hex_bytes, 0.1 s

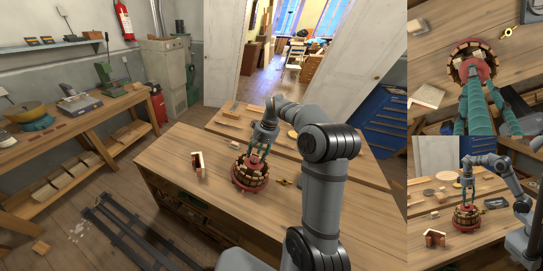R 275 550 466, 0 100 1, 99 0 -12, 60. Base. Camera 761, 0 66 75, 100 0 0

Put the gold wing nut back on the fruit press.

8048D87857FF8058688F8800800800
